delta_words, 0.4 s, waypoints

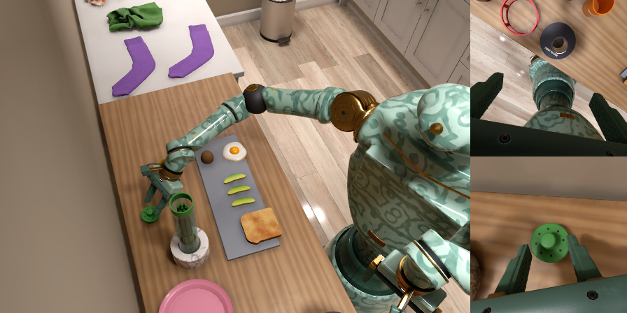R -249 1143 643, -46 79 -41, -64 2 77, 46. L 318 832 255, 0 100 0, -65 0 76, 110. Base. Camera 1196, 1 81 59, 100 -1 0

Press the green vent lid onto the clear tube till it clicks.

R left 11 down 18 near 10 tipaway 0 L right 0 B500500500
